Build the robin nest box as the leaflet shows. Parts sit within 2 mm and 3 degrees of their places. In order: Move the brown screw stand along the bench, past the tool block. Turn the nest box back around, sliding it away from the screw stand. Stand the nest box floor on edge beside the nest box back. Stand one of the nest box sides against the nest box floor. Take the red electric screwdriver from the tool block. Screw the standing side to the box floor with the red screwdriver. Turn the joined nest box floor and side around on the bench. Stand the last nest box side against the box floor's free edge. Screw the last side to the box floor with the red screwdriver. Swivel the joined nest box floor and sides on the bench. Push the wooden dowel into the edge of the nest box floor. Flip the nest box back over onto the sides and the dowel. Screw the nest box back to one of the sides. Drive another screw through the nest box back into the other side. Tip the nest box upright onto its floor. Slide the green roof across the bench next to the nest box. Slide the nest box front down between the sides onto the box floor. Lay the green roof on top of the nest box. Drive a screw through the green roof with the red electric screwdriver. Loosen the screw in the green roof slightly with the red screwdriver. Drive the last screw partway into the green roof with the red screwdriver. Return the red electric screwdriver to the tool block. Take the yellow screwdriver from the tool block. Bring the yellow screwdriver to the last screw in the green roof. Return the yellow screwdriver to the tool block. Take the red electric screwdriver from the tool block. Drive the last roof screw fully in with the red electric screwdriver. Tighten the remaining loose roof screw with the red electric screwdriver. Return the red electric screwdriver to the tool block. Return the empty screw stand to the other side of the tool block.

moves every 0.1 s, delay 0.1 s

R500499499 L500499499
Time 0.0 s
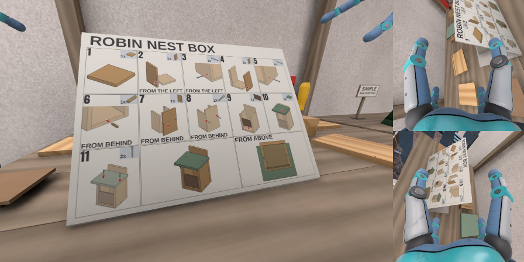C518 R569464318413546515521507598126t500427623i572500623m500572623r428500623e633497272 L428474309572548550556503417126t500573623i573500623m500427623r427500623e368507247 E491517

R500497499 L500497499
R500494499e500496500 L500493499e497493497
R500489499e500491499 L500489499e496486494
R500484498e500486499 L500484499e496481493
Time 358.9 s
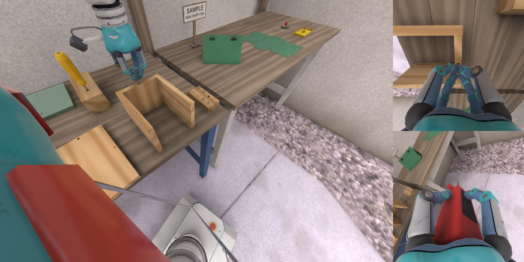C556 R610553243509557582511581442034t500476622i522500622m500523622r475500622e591510130 L455559341499600500400499508001t500507623i508500623m500492623r493500622e392472329 E535555

L500504499t501482488i473498479m502530476r525498481
L500504499t501482488i473498479m502530476r524498482
L500504499t501482488i473498479m502530476r525498481
Lt501482488i473498479m502530476r525498481
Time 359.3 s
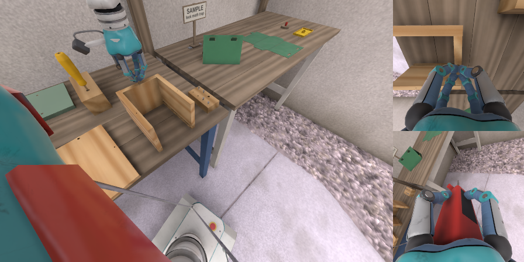C556 R610553243509557582511581442034t500476622i522500622m500523622r475500622e592510130 L455560341499600500400499508001t500507623i508500622m500492623r493500622e393472329 E535555

Lt501482488i473498479m502530476r525498481
Lt501482488i473498479m502530476r525498481
Lt501482488i473498479m502530476r525498481
Lt501482488i473498479m502530476r524498481
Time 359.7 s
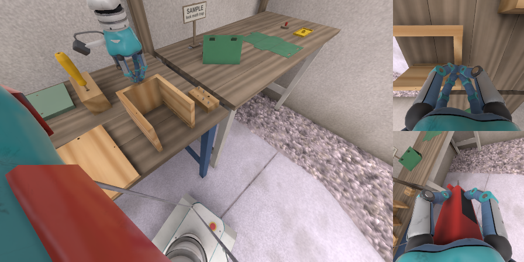C556 R610553243509557582511581442034t500476622i522500622m500523622r474500622e591510130 L455560341499600500400499508001t500507623i508500622m500492623r493500622e393472329 E535555

Lt500495496i488499492m501515490r509499494
Lt500507499i505500500m500495500r495500500
Lt500507499r495500500
L499502500t500507499i505500500m500495500r495500500
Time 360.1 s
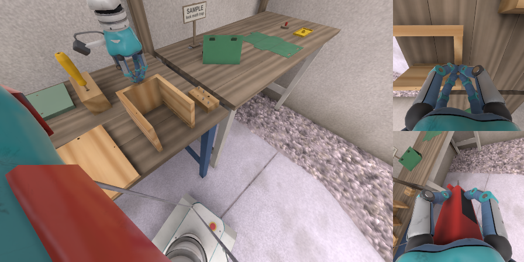C556 R610553243509557582511581442034t500476622i522500622m500523622r475500622e591510130 L455560341499600500400499508006t500510622i510500622m500491623r491500622e393473329 E535555

Lt500508499i505500500m500495500r495500500
Lt500510501i505500500m500495500r495500500
Lt500513502i505500500m500495500r495500500
Lt500514502i506500500m500495500r495500500
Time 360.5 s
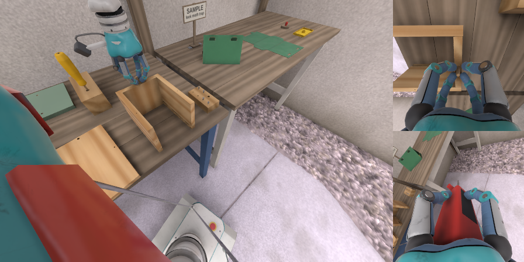C556 R610553243509557582511581442034t500476622i522500622m500523622r475500622e591510130 L455561341499600500400499508023t500521622i515500622m500485623r485500622e393473329 E535555

Lt500514501i507500500m500494500r494500500
Lt500514500i507500501m500494500r493500501
Lt500511500i508500501m500493501r492500501
Li509500501m500492501r492500501
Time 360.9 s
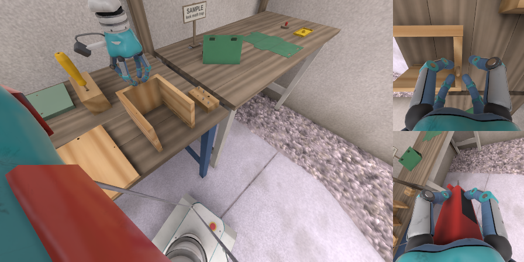C556 R610553243509557582511581442034t500476622i522500622m500523622r475500622e591510130 L455561341499600500400499508046t500538623i522500622m500479623r478500622e393473329 E535555

Li508500501m500492501r492500501
Li508500501m500492501r492500501
Li509500500m500492500r492500500
L500500499i512500500m500486500r486500500
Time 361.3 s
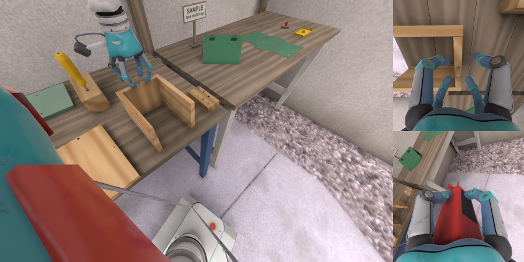C556 R610553243509557582511581442034t500476622i522500622m500523622r475500622e591510130 L455561341499600500400499508058t500543623i531500623m500471624r471500623e393473329 E535555

L500503499
L500508499
L499514500e504507502
L499519500e504509502
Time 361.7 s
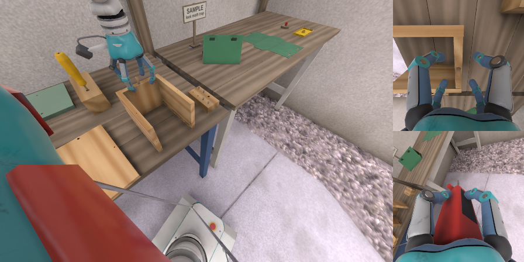C556 R610553243509557582511581442034t500476622i522500622m500523622r475500622e591511130 L455564341499600500400499508071t500543624i542500623m500458624r458500624e394475330 E535555

L500522500
L500522499
L500520499
L499515499
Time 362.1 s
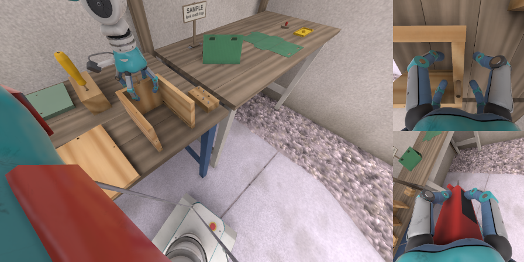C556 R610553243509557582511581442034t500476622i522500622m500523622r475500622e591510130 L455573341499600500400499508072t500543624i542500623m500457624r457500623e396481330 E535555

L499510499
L500505500
hold
hold
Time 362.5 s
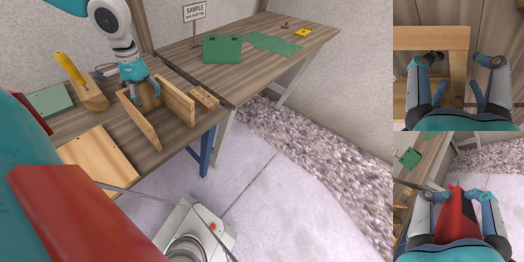C556 R610553243509557582511581442034t500476622i522500622m500523622r475500622e592510130 L455577341499600500400499508072t500543624i542500623m500457624r457500623e397483330 E535555

hold
L499500500
L499502500
L500504499
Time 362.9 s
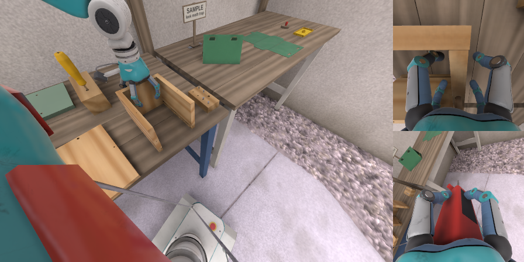C556 R610553243509557582511581442034t500476622i522500622m500523622r475500622e592510130 L455578341499600500400499508072t500543624i542500623m500457624r457500623e397483330 E535555

L500505499
L499505500
L499507499
L499508499
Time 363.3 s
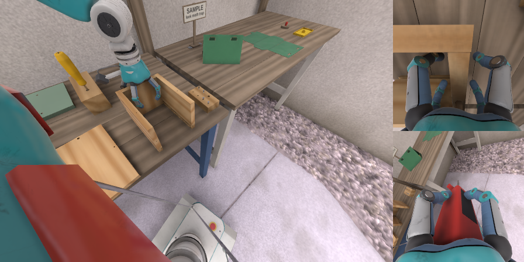C555 R610553243509557582511581442034t500476622i522500622m500523622r475500622e591510130 L455579341499600500400499508072t500543624i542500623m500457624r457500623e397484330 E535555

Rt500539469r550500449 L499509499
L499510499
L499511499
L499512499
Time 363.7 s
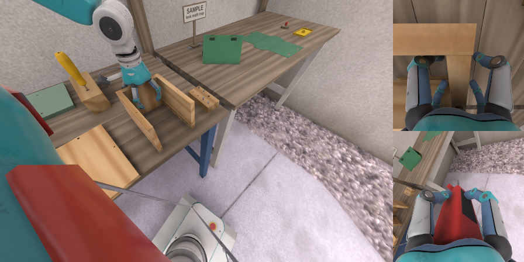C555 R610553243509557582511581442034t500476622i522500622m500523622r475500622e591510130 L456581341500600500400500508072t500543624i542500623m500457624r457500623e398485330 E535555

L498513499
L498514499
L498515498
L498516498
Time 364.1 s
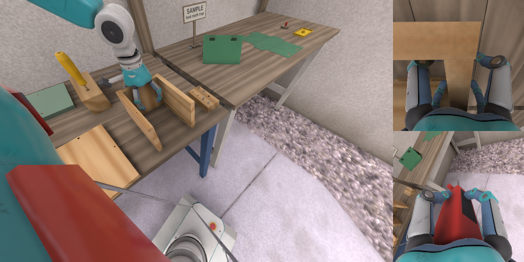C555 R610553243509557582511581442034t500476622i522500622m500523622r475500622e591510130 L456582342500600501400500508072t500543624i542500623m500457624r457500623e398486330 E535555

L498517498
L498516498
L500500502500500500500
hold
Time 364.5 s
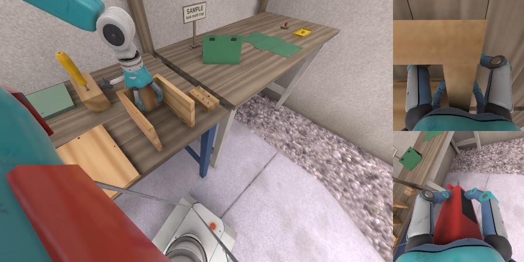C555 R610553243509557582511581442034t500476622i522500622m500523622r475500622e591511131 L456583342500600501400500508072t500543624i542500623m500457624r457500623e398486330 E535555

L500502502
hold
hold
hold
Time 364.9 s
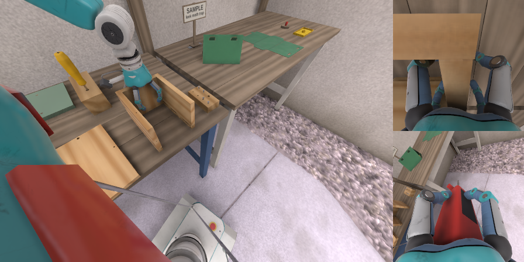C555 R610553243509557582511581442034t500476622i522500622m500523622r475500622e591510130 L456582342501600501400501508072t500543624i542500623m500457624r457500623e398486330 E535555

L500503499
L500505499
L499505499
hold
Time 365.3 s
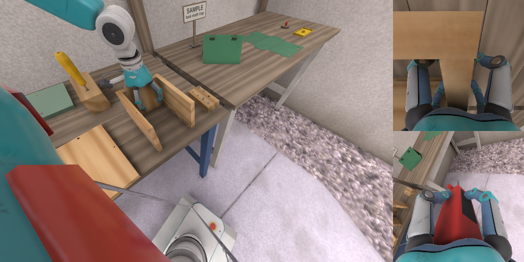C555 R610553243509557582511581442034t500476622i522500622m500523622r475500622e592510130 L456583342501600501400501508072t500543624i542500623m500457624r457500623e398487330 E535555

hold
L499507499
L499508499
hold
L498509499
hold
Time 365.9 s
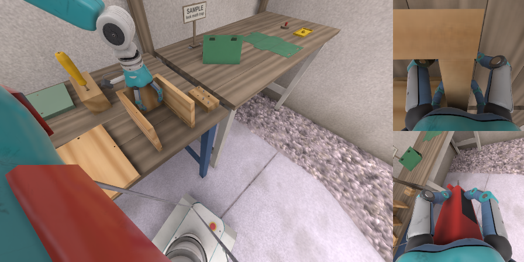C555 R610553243509557582511581442034t500476622i522500622m500523622r475500622e592510130 L456583342501600501400501508072t500543624i542500623m500457624r457500623e398487330 E535555

hold
L498504498
L498497498499500501500
L498487498
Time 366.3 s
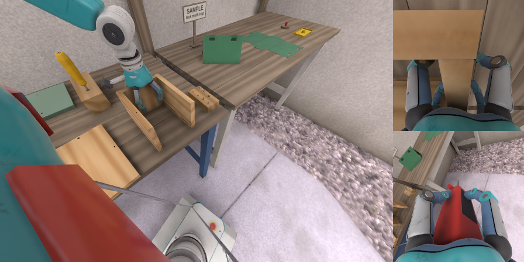C555 R610553243509557582511581442034t500476622i522500622m500523622r475500622e591510130 L456583342501600501400501508072t500543624i542500623m500457624r457500623e398487330 E535555

L499475498499500501500
L499463498
L498458498
L498461498499500501500
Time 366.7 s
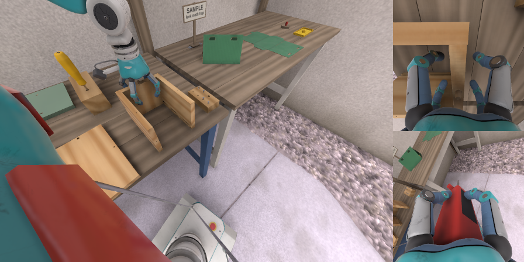C556 R610553243509557582511581442034t500476622i522500622m500523622r475500622e591510130 L455571341499600500400499508072t500543624i542500623m500457624r457500623e394477330 E535555

L498468498
L499476499
L499485499
L500492499
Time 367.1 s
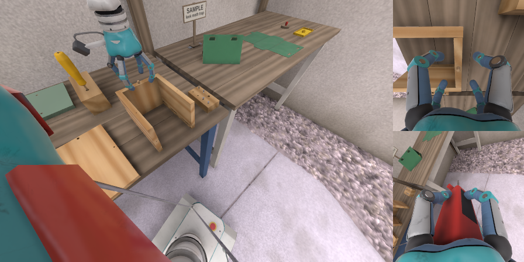C556 R610553243509557582511581442034t500476622i522500622m500523622r475500622e591510130 L455559341498600499400498508072t500543624i542500623m500457624r457500623e392471329 E535555

hold
hold
hold
hold
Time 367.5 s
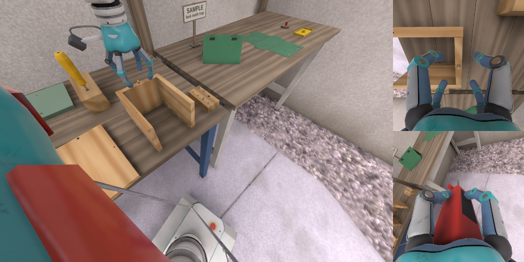C556 R610553243509557582511581442034t500476622i522500622m500523622r475500622e591510130 L455558340498600499400498508072t500543624i542500623m500457624r457500623e392471329 E535555

hold
L499500500
hold
hold
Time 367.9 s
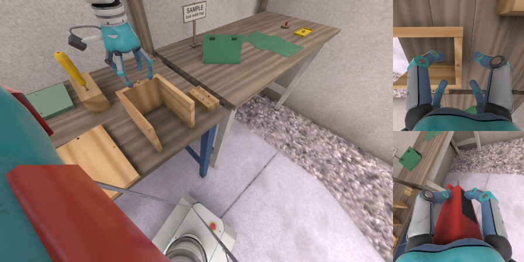C556 R610553243509557582511581442034t500476622i522500622m500523622r475500622e591510130 L455558341498600499400498508072t500543624i542500623m500457624r457500623e392471329 E535555

hold
L497497499500502500500t500508500i509500500m500492500r492500500
L494495498500505500500t500517500i517500500m500483500r484500500
L488492496501508499500t500517500i518500500m500482500r483500500
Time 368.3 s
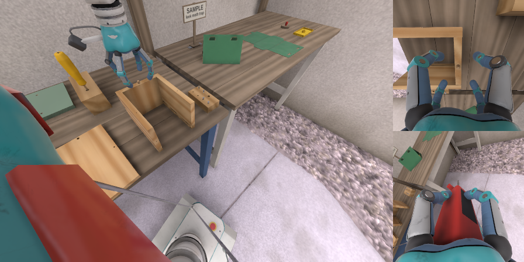C556 R610553243509557582511581442034t500476622i522500622m500523622r475500622e591510130 L454558340498600499400498510080t500547624i546500624m500454624r453500624e391470329 E535555

L483491494501511499500m500488499
L478491493501515499500r494500499
L474492491500518498500
L472495489500518498500
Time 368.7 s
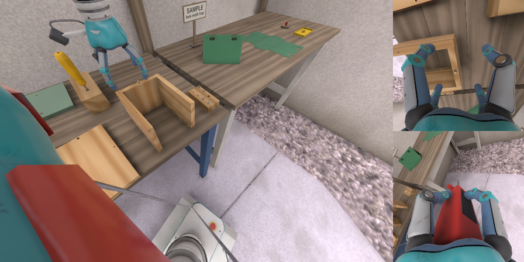C556 R610553243509557582511581442034t500476622i522500622m500523622r475500622e592510130 L446555338500600500404500528108t500561624i561500624m500439623r439500623e385462323 E535555

L472498487501518498500
L473500485501519498500
L473502485500519499500
L474504484500518499500
